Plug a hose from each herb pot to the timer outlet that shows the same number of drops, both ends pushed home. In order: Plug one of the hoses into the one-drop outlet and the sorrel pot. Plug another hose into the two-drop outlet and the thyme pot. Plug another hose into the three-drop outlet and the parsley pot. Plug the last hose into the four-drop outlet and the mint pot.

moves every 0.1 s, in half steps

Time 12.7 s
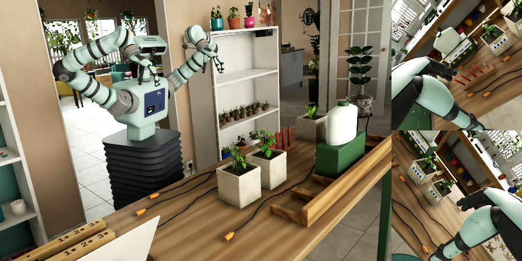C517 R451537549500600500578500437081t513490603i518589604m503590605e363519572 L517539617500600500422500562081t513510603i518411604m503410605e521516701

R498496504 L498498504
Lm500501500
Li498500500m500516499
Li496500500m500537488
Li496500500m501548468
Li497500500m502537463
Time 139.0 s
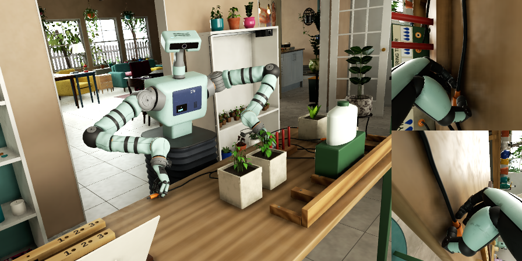C517 R449640513455584469556500417007t514525590i515553591m506537562e384589561 L585640605553584511479500598007t514475591i515447592m506463562e597552660

Ri501495500 Li501505500
Ri500495500 Lt500498500i500505500
Rt500501500 Lt500498500i500505500
Rt500502500i500496500 Lt500498500i500505500
Ri500496500 Lt500497500i500505500
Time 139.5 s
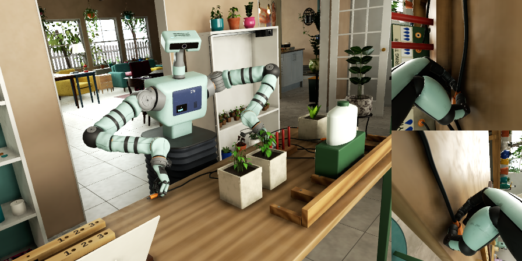C517 R449640513455584469556500417002t514528590i515548591m506537562e384589561 L584640605553584511479500598001t515472590i515452592m506463562e597552660

Rt500503500i500496500 Lt500497500i501505500
Rt500499500i500498500 Lt500500499i500501499
Rt501502499i501498499 Lt501496498i501504498m500500499
Rt501506497i501495497m500500497 Lt501492496i501507496m500500497
Rt501509496i501493496 Lt501491496i501509496
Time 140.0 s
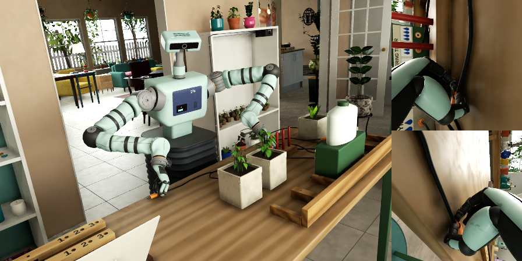C517 R449640513455584469556500417000t515530590i516546591m506537561e384589561 L585640605553584511479500598000t514470590i516455591m506463560e597552660

Ri501493496 Lm500500497
Rt501507497i501494497m500500497 Lm500500497
Rt501507497i501493497
Rm500500497 Lm500500497
R499496502t501508496m500500497 L500498504
R496488505i501492496 L497490507
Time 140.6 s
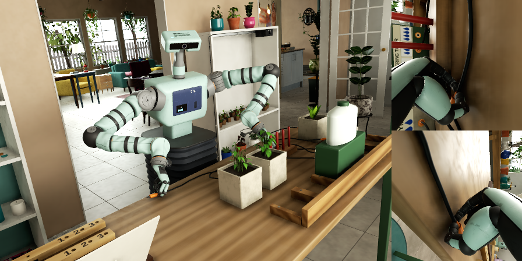C517 R449640513455584470556500417000t515530590i516546591m506537556e384589561 L585640605553584511479500598000t514470590i516455591m506463556e597552660

R492478510t501507497i501493497m500500498 L491480511m500500498
R486472518t501504498i501496498m500500498 L481472520t501494497i501505497m500500498
R478466526t501504499m500501498 L472466532t501496499i501503499
R476458527i501496498 L470458535
R479452524m500501500 L473452528t501496498i501504498e496470509
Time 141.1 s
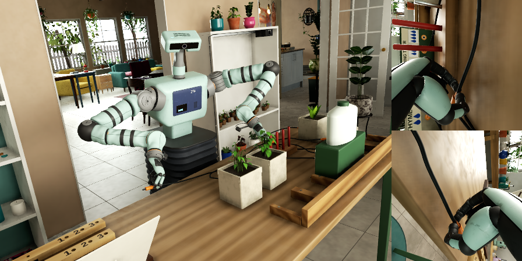C517 R445633518455584469556500417000t515530590i516546591m506537553e379580562 L579633611553584511479500598000t515470591i516455592m506463554e597548664

R485458511t501506498i501495498 L480454507t501494497i501505497e494464500
R489466500t500504498i500496498 L483454484t500495498i500505498m500499499
R497460497 L479442461i500504498
R507444499502496501500 L475428442500502500500
R523428503506486500500i501496498 L471420429502514501500m500500501
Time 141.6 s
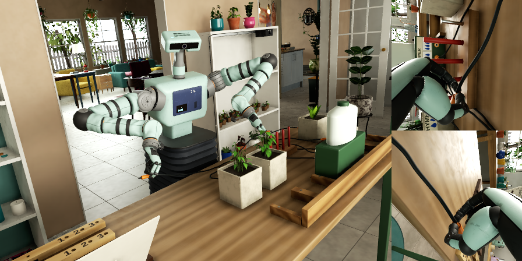C517 R443621518455584469557501418000t514530591i516546592m506538554e377568562 L573618604553584511480500598000t514470591i516455592m506462553e593537660

R537416509512476503500 L470420422503528503500
R554408516516466504500t501505498 L473428419503538503500
R570404520518460503500t501506497i501495497 L477436419503542503500i501505497
R578406522518458503500t501507497i501494497m500500499 L483448426503544503500t501494497i501506497e493488497
R581410525519456501500t501508496i501493496 L487462434503544503500t501493496i501507496m500500499e495494496
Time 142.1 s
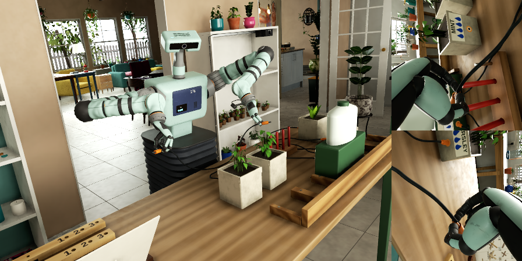C517 R459597522462587468580513441000t514530590i516546592m506538554e384560556 L566600581552585497514496599000t514470591i516455592m506462554e589529658

R576418525519458501500i501492496 L491474444502538505500t501492496e500502496
R567430521516464502500t501509495i501492495 L496480457500532504500t502491496i502508496e499504493
R551448519512474503500t501509496 L498488473499524502500i502508495e502510494
R532466516506482500500t501508496i501493496 L500492485499514502500e502506496
R516482509t501505498i501496498 L500496494499508502500t501492496i498507496e503506499
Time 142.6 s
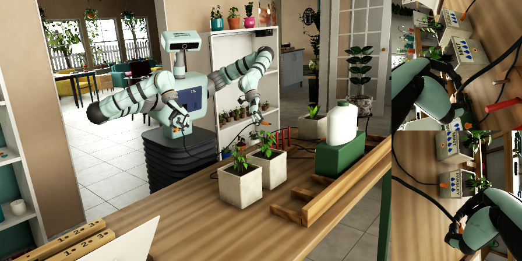C517 R476581527470590470593521470000t514530590i516545591m506538553e398561547 L564595569547587485539495592000t515470590i520456592m506462553e588529657

Rt501504498 L497496501498502499500t501495498i497504498
R499496502500500500500m500500501 L498498504t500496498
Lt501496498m500500501
L501498503
hold
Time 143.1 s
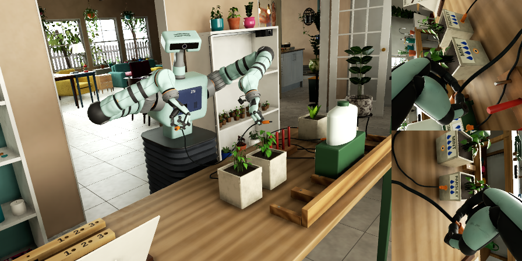C517 R476581527470590470593521471000t515530590i516546592m506538554e399561547 L564595569547587484540495592000t514470591i516455592m506462553e589529657

L500498504
hold
L500498504
hold
hold
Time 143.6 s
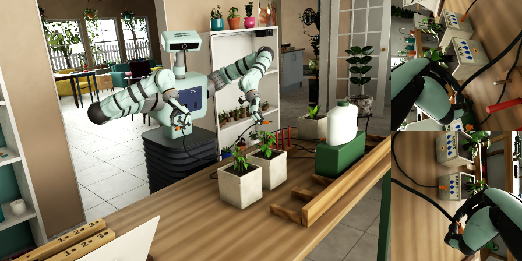C517 R476581527470590470593521471000t515530590i516546592m506538554e399561547 L564595569547587484540495592000t514470591i516455592m506462554e589529657

hold
hold
hold
B505498501
B516493505
